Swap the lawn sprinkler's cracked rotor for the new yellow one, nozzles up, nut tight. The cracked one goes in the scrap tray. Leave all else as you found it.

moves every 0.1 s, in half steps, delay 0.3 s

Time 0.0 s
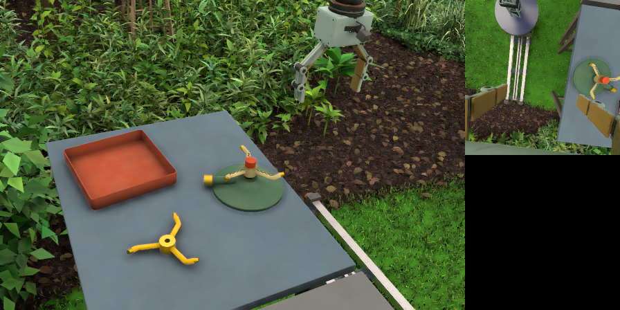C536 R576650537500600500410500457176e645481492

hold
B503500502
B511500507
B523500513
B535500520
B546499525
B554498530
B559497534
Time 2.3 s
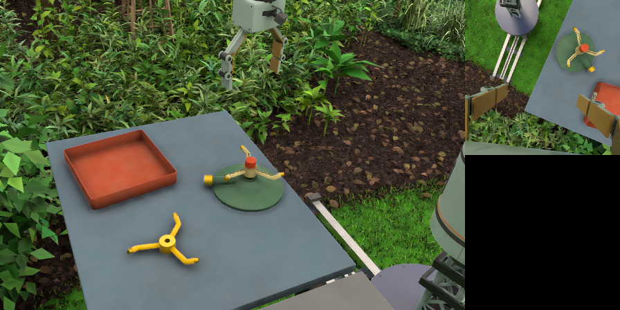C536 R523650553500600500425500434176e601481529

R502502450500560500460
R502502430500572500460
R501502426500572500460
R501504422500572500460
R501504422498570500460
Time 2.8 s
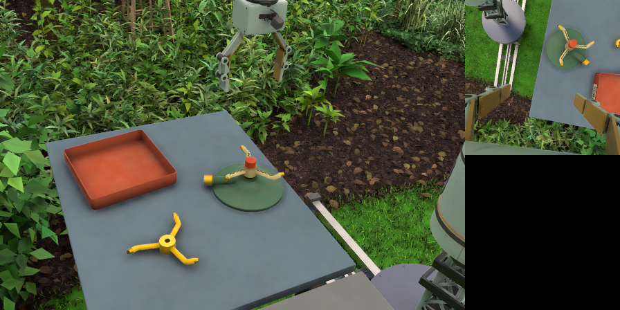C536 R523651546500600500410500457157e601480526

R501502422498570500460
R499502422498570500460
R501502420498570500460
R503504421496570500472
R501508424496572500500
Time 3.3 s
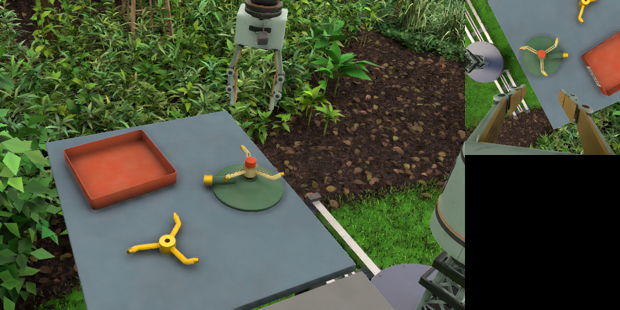C536 R523652526500600501402500521085e601479515

R502516426496572500500
R500530430498572500500
R500542436498572500500
R500552454498568500500
R502552476496560500500
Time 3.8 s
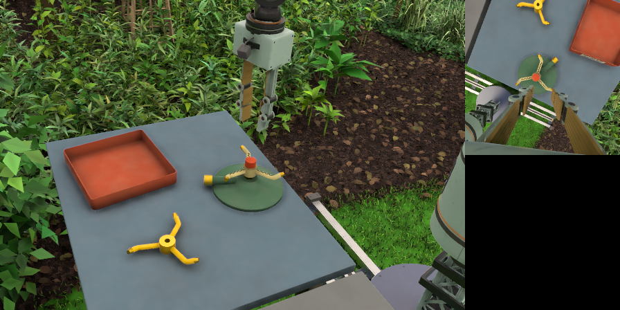C536 R524654505500600501435499576050e600479504

R501536492496538502500
hold
R500500500498502500500
hold
R500500500500500500500
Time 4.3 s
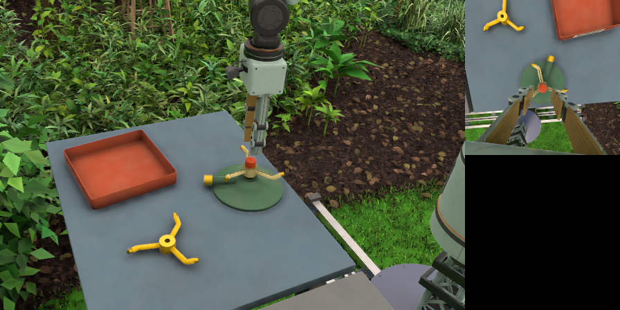C536 R523666497500600500479500598050e593485498

R502500500
hold
hold
R500516502
R500538502
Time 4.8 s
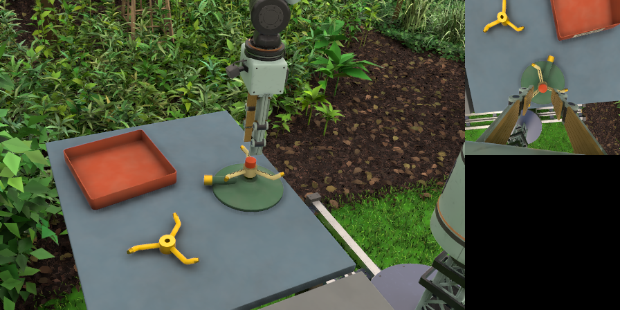C536 R524665497500600500479500598050e593485498

R500554502
R500554500
R500542500
R500532500
R500518500
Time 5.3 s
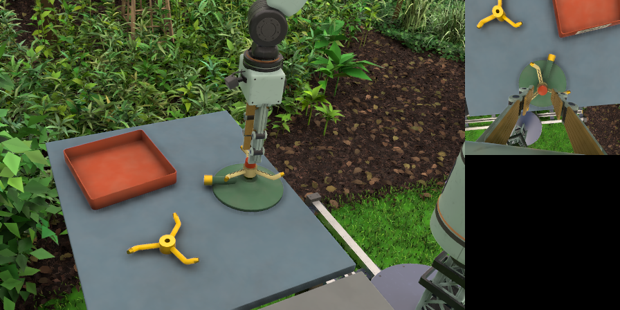C536 R524672497500600500479500598050e588488499

R500506500
hold
R502498500500500500460
R500500500500500500460
R500500500500500500460
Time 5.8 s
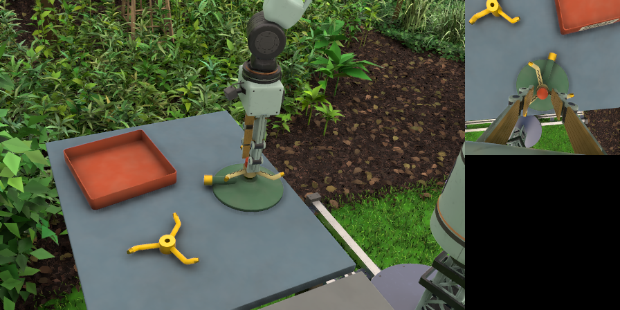C536 R524679497500600500479500598050e584493498

R500500500500500500460
R500500500500500500471
hold
hold
hold
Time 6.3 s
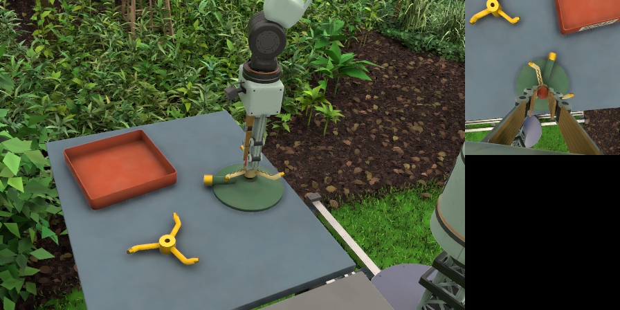C536 R524679497500600500479500598028e584493499

hold
hold
R500500500500488500500
R500500500500472500500
R500500500500452500500
R500500500500436500500
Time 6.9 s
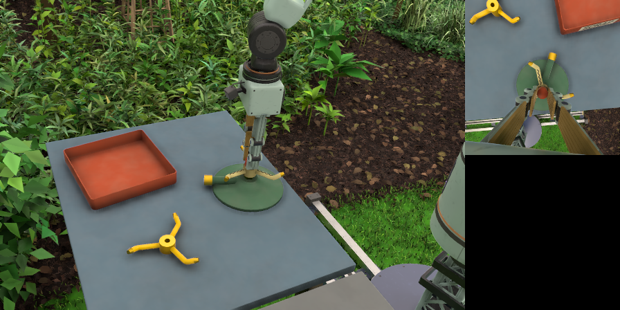C536 R524679497500600500478500598027e584493498

R500500500500424500500
R500500500500418500500
R500500500500418500500
R500500500500418500500
R500500500500416500500
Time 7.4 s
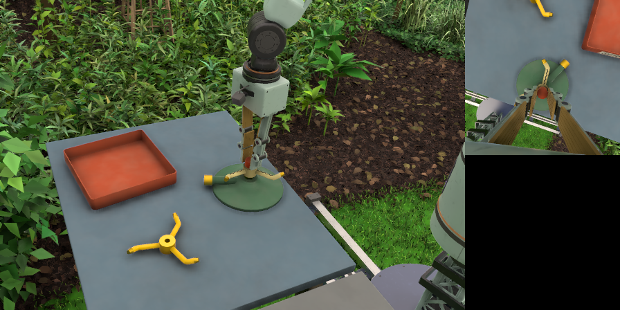C536 R524679498500600500433500574027e584493499

R500500500500416500500
R500500500500418500500
R500500500500418500500
R500500500500418500500
R500500500500416500500
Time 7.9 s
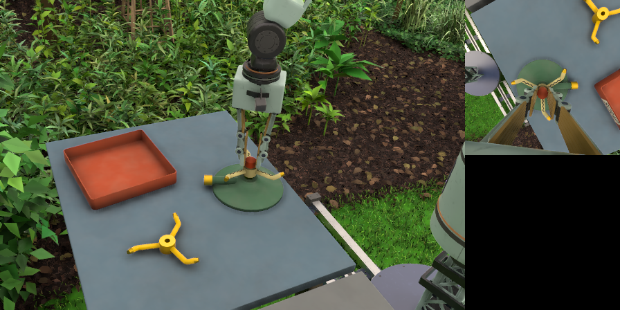C536 R524679498500600500400500507027e584493499

R500500500500418500500
R500500500500418500500
R500500500500416500500
R500500500500416500500
R500500500500416500500
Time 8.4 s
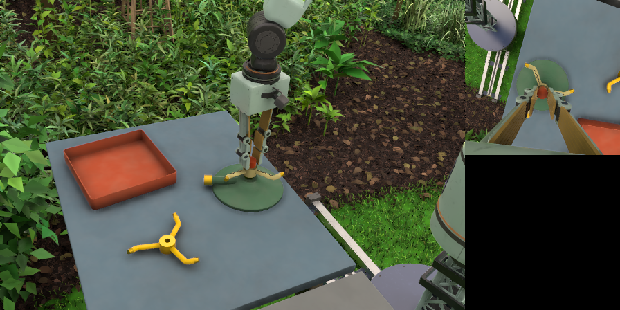C536 R524679497500600500422500437027e584493498

R500500500500418500500
R500500500500418500500
R500500502500418500500
R500500502502416500500
R500500500500416500500
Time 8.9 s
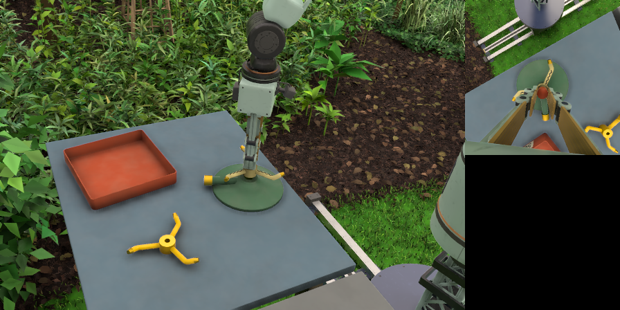C536 R524679497501600500488500401027e584493498

R500500500500418500500
R500500500500418500500
R500500502500416500500
R500500500500416500500
R498500500500418500500
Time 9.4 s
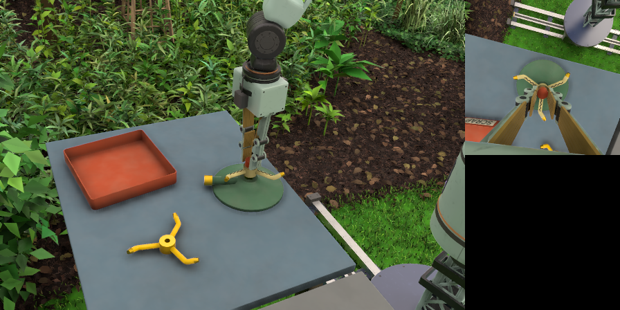C536 R524679497500600500553500415027e584493498

R498500500500418500500
R498500500500416500500
R498500500500418500500
R498500500500418500500
R498500500500416500500
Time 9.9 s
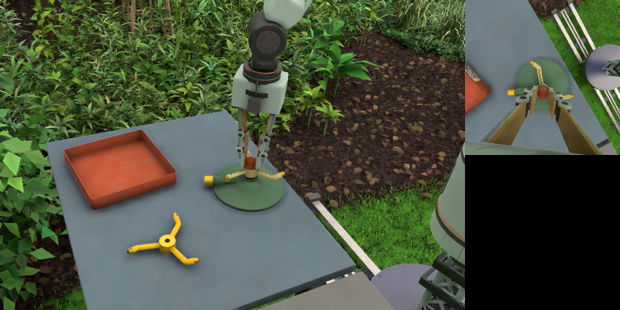C536 R524679498500600500598500482027e584492498

R498500500500416500500
R498500500500416500500
R498500500500418500500
R498500500500418500500
R498500500500416500500
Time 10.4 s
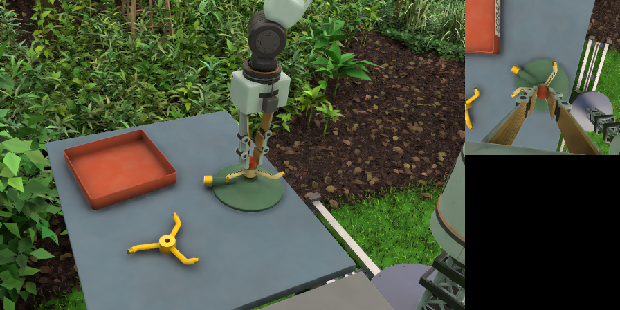C536 R524679497500600500583500555027e584492498

R500500500500416502500
R498500500500438500500
R498500500500472500500
hold
R500500500
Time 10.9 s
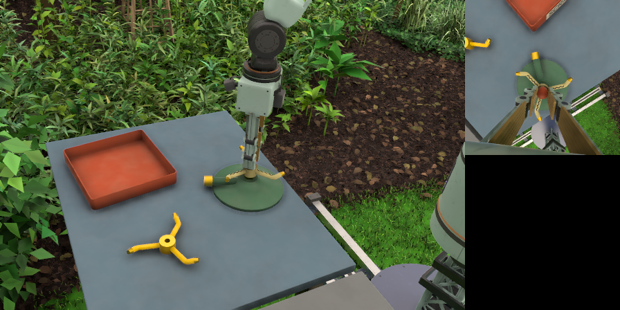C536 R524679497500600499524501597027e584492499

R500500500500500500511
hold
hold
hold
hold
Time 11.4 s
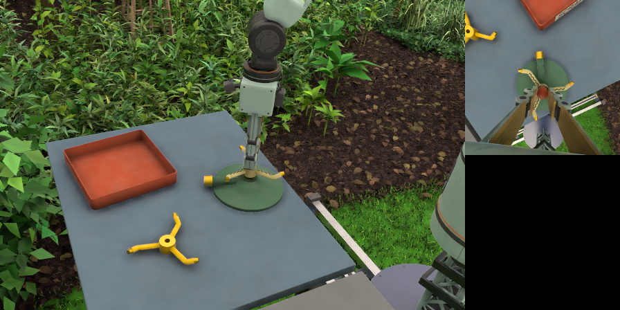C536 R524679498500600500517500599027e584492499

R500500500500522500500
R500500500500556500500
R500500500500578500500
R500500500500584500500
R500500500500584500500
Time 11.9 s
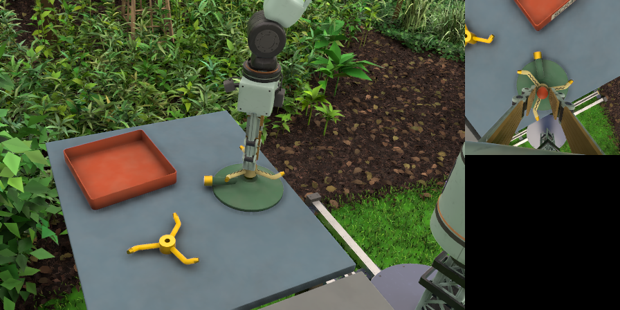C536 R524679498500600500522500597039e584492499

R500500500500584500500
R500500500502584500500
R500500500502584500500
R500500498500584500500
R500500500500584500500
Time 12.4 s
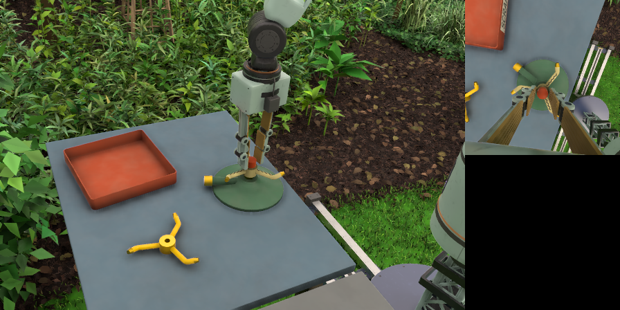C536 R524679498500600500587500550039e584492499

R500500500500584500500
R500500500500584500500
R500500500500584500500
R500500500500584500500
R500500500500584500500
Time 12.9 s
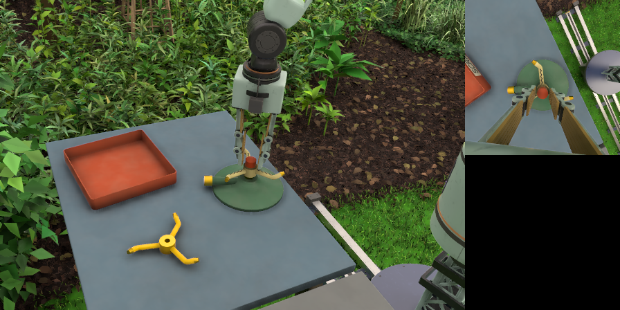C536 R524679498500600500598500483039e584492498

R500500500500584500500
R500500500500584500500
R500500500500584500500
R500500500500584500500
R500500500500584500500
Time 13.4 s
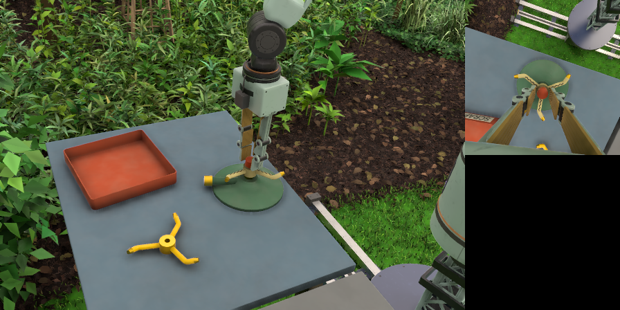C536 R524679498500600500552500415039e584492498

R500500500500584500500
R500500500500584500500
R500500500500584500500
R500500500500584500500
R500500500500584500500
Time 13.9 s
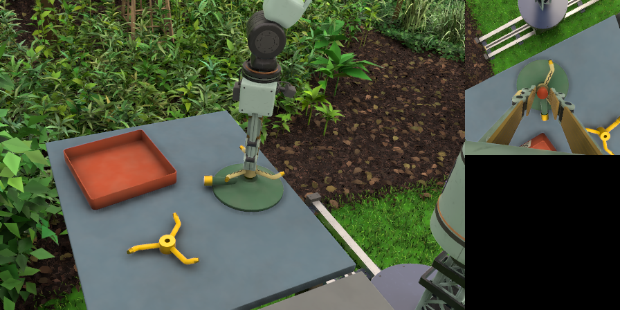C536 R524679498500600500478500403039e584492498

R498500500500584500500
R498500500500584500500
R500500500500584500500
R500500500500584502500
R500500500500584502500
